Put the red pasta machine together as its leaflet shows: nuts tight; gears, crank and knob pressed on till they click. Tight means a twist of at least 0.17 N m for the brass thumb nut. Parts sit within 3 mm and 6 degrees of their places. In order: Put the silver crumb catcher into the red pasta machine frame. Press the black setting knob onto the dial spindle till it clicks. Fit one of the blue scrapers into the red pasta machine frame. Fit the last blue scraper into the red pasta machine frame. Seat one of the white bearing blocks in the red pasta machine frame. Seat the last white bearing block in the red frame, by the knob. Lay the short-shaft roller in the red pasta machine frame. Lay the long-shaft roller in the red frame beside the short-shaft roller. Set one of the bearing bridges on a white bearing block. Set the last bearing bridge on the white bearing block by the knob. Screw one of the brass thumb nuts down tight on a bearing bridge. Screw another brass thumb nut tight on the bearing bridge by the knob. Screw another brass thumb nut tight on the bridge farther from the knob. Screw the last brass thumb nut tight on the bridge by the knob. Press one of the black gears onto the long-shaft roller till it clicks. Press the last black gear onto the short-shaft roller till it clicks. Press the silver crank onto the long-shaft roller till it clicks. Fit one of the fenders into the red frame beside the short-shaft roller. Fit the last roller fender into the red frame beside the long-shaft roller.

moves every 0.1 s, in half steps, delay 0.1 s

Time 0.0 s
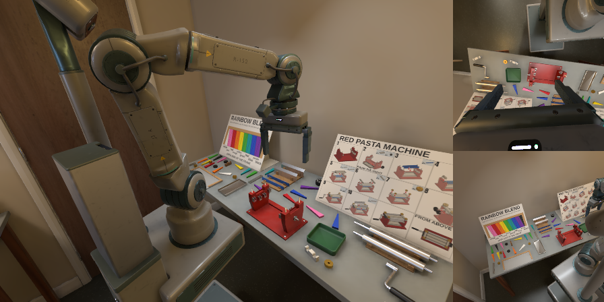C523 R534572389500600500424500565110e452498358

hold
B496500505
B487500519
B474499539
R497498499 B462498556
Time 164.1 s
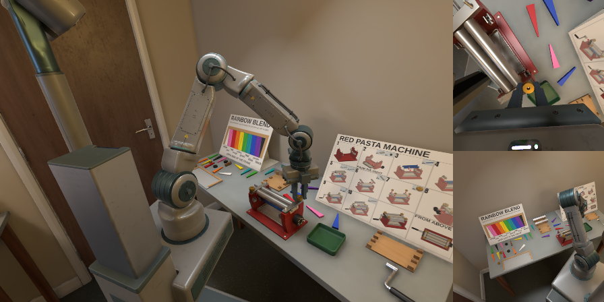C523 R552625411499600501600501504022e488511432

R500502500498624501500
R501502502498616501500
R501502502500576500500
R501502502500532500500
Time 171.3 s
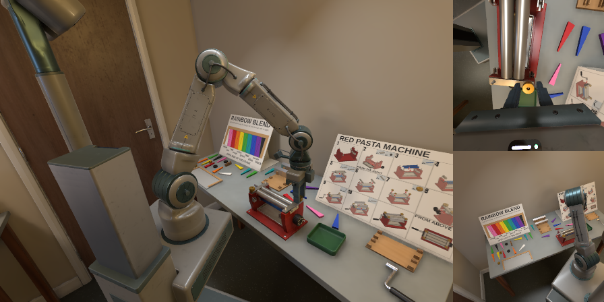C523 R552626411499600499558501581033e489507423

R500500500502372499500
R499498498501372502500
R500500500500374500500
R500500500500374500500
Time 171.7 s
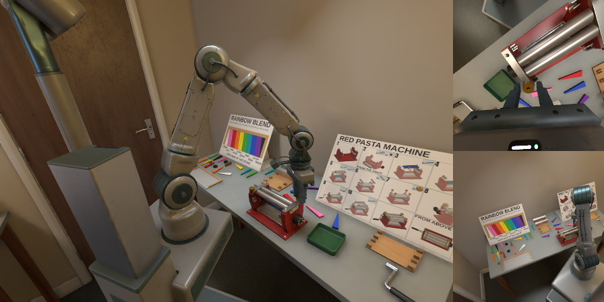C523 R552626411500600499473501596033e490505415

R498500501500372500500
R500500500501372502500
R500500500501374502500
R500500500502374499500
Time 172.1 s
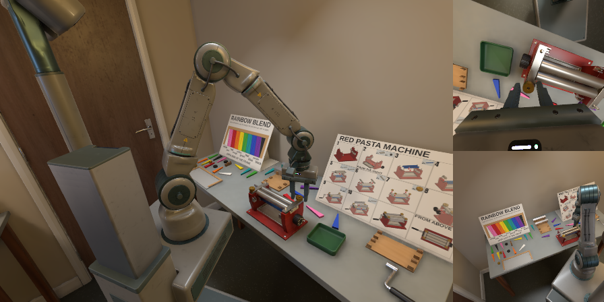C523 R552626411500600499408501539033e490504408

R500500500502372499500
R500500500500372500500
R502498499500372500500
R500498500500374500500e503500479
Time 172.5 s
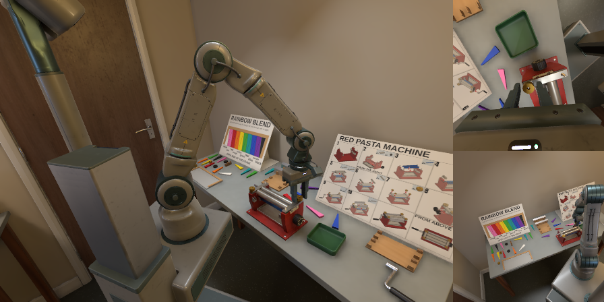C523 R552626411501600500412501452033e491503402

R499500498500382500467
R498500501500424500500
R500500500501478502500
R500500500500546500500
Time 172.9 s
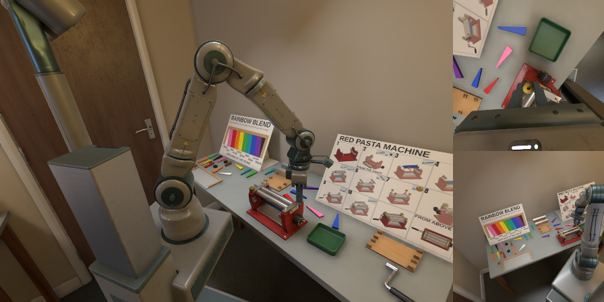C523 R552626411501600500470500405022e492503397

R500500500500596500500
R500500500500624500500
R500500500500628500500
R500500500500628500500
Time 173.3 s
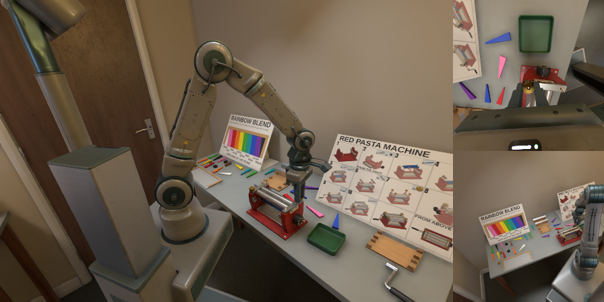C523 R552626411500600500426501433022e491503401

R500500500500626500500
R500500500498626501500
R500500500498626501500
R500500500498628501500
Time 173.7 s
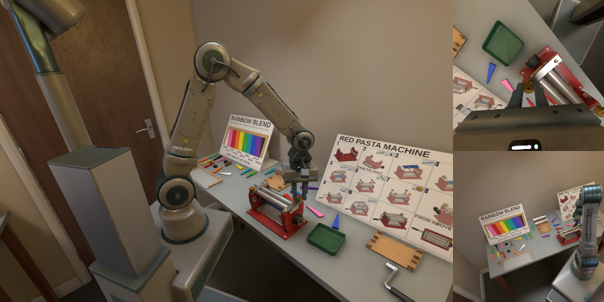C523 R552626411500600500401500516022e490504406

R500500500499628498500
R500500500499628498500e495508540
R500500500498626501500
R500500500498626501500
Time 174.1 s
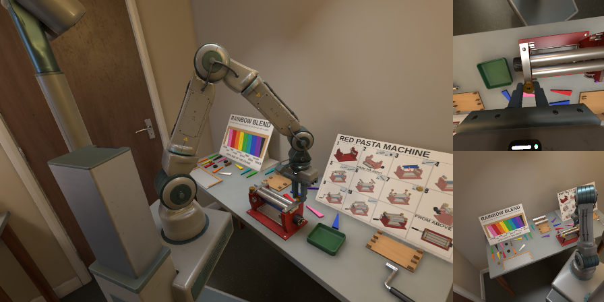C523 R552626411500600500452500588022e490505413

R500500500498628501500
R500500500497628499500
R500500500497626499500
R500500500498626501500
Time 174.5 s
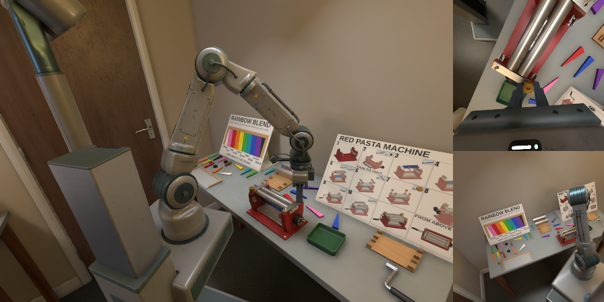C523 R552626411499600500528500596022e489507421

R500500500500628500500
R500500500500628500500
R500500500498626501500
R500500500498626501500e497528559
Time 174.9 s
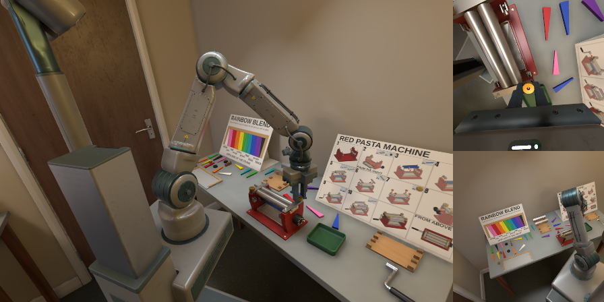C523 R552626411499600500596500528022e488510429

R500500500498628501500
R500500500498628501500
R501498502500618500500
R501498502500576500500
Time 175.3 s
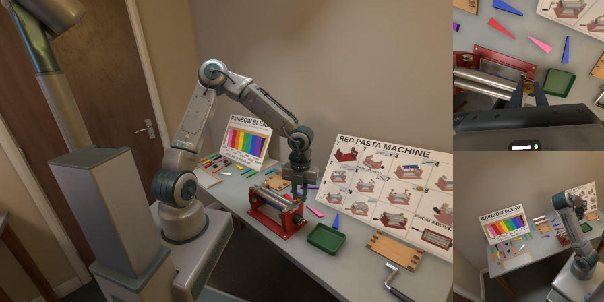C523 R552626411499600501581501442022e488516441

R501498502500532500500
R499498503
hold
R499498503500490500511
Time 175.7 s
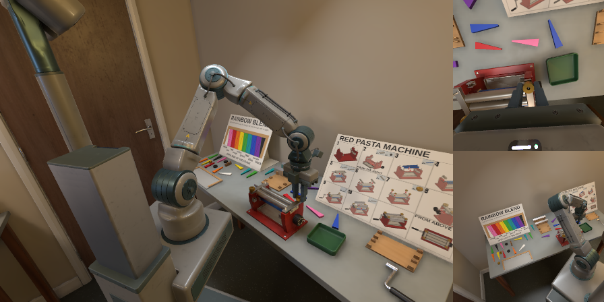C523 R552626411500600501556501417022e488519445

R499498503500448500500
R500500500500402500500
R501500497500376500500
R501500497500372500500
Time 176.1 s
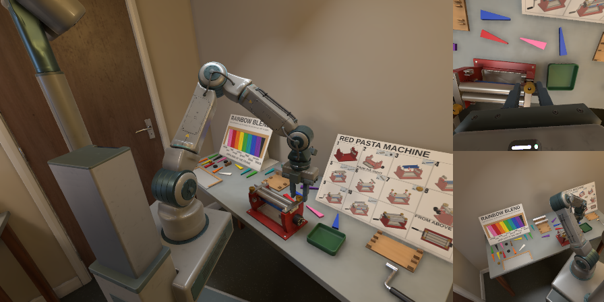C523 R552626411500600500581501441033e488516441

R499500498500374500500
R499500498500374500500
R499500498501372502500
R500500500501372502500
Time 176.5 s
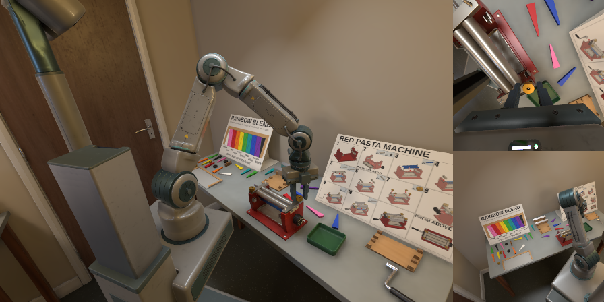C523 R552626411500600500597500526033e488510430

R500500500502374499500e503486461
R500498500502374499500
R500500500500372500500
R500500500500372500500
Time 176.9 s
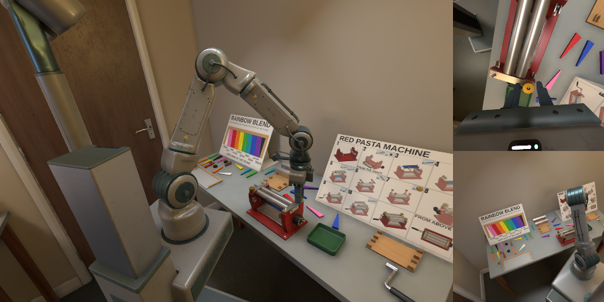C523 R552626411500600500540500592033e489507421

R500500500501372502500
R500498500500374500500
R500500500500374500500
R500500500500374500500
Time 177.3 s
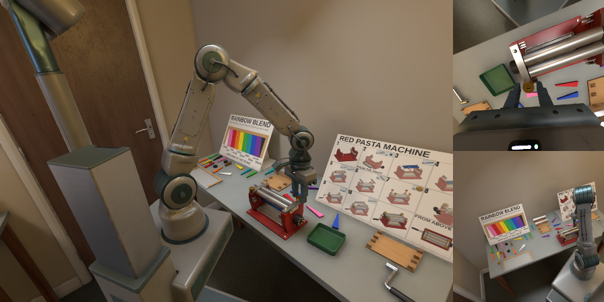C523 R552626411500600499452501588033e490505413

R500500500500372500500
R500500500500372500500
R499500498501372502500
R500500500501374502500
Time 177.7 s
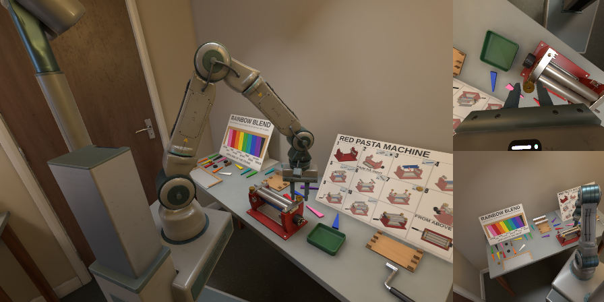C523 R552626411501600499404501528033e490504407

R500500500500374500500
R500500500502372499500
R500498500502372499500
R500498500500382500467
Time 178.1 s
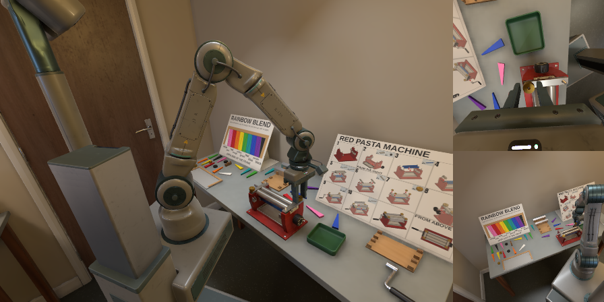C523 R552626411501600500425501434033e491503400

R500500500500424500500
R500500500500478500500
R500500500500544500500
R500500500500592500500
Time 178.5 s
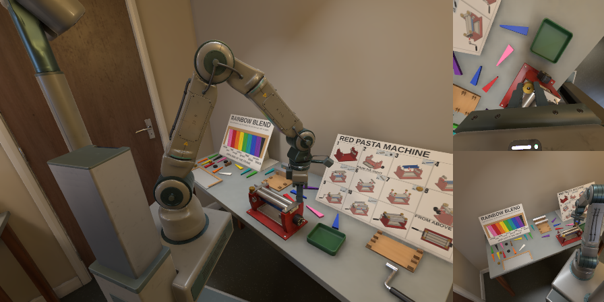C523 R552626411501600500471501404022e492503397

R500500500500616500500
R500500500500622500500
R500500500500622500500
R500500500500622500500e495504536
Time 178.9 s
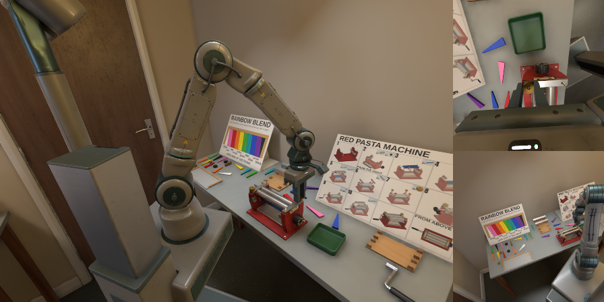C523 R552626411501600500414501448022e491503401

R500500500500620500500
R501500502498620501500
R501500502498620501500
R501500502500622500500
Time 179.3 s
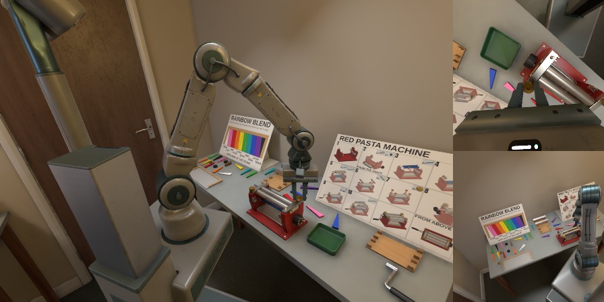C523 R552626411501600500402501520022e490504408

R501500502499622498500
R501500502499620498500
R501500502500620500500
R500500500500620500500
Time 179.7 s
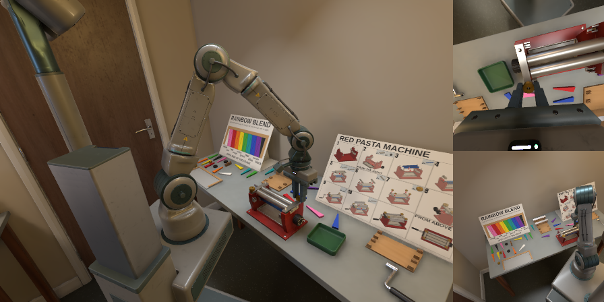C523 R552626411500600499461500592022e489505414

R500500500498622501500
R500500500498622501500
R500500500498622501500
R500500500498620501500e496516548
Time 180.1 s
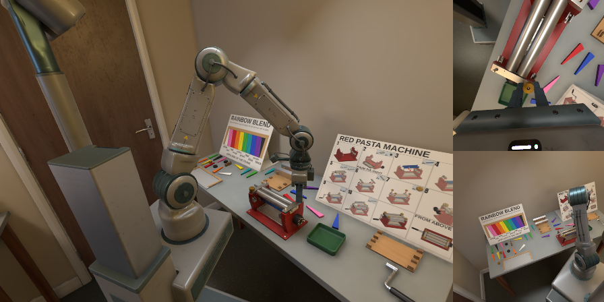C523 R552626411499600500544500590022e489507421

R500500500498622501500
R500500500497622499500
R500500500499622498500
R500500500500622500500
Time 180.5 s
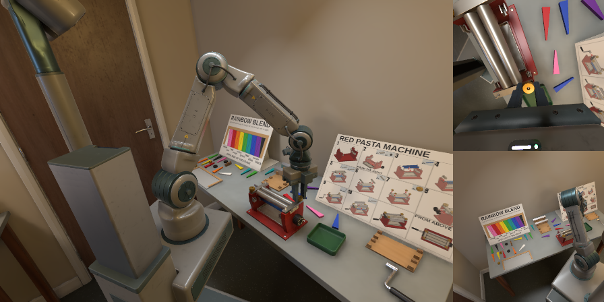C523 R552626411499600500596501527023e488510430

R500500500500622500500
R500500500498614501500
R500500500500576500500
hold
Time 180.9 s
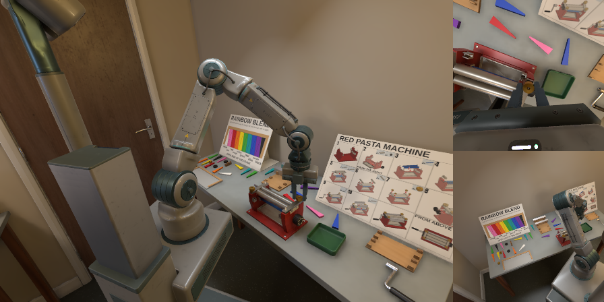C523 R552625411500600500589500455023e487515440

hold
hold
R498502501499528503500
R498502501499554503500
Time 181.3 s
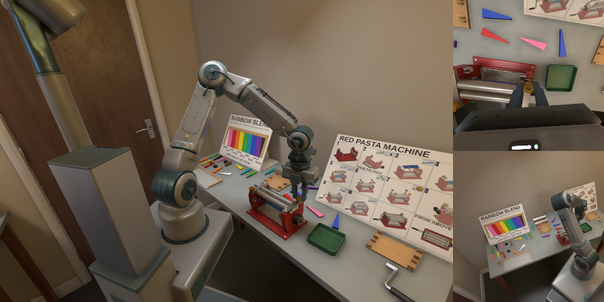C523 R552625411500600501576500435022e487516441

R498502501500546500500
hold
hold
hold
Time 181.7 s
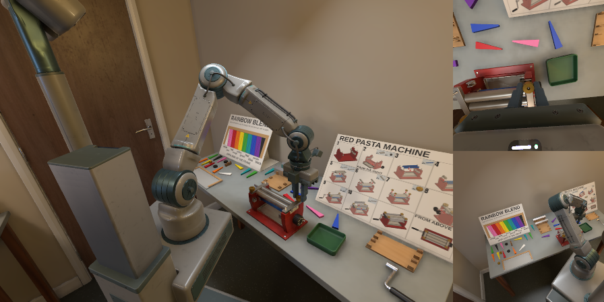C523 R552626411501600501557500418022e487518444

R498500501501500502511
hold
hold
hold
